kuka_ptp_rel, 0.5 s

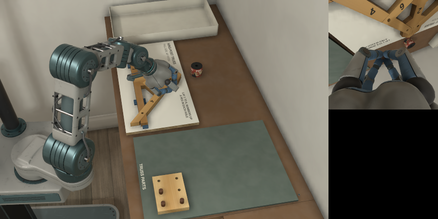R joints 28 -90 15 112 17 22 11, 516 297 122, 47 30 -83, 63 54 55, 7, tips 0 -13 157, 13 0 157, 0 13 157, -13 0 157. Torso joints 582. Base. Camera 472 -750 1115, 1 68 -73, 100 -3 -2

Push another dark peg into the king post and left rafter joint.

PTP_REL {A1 -18.41, A2 19.88, A3 14.87, A4 -28.16, A5 -7.73, A6 27.27, A7 1.84}
GRIP(0.0)
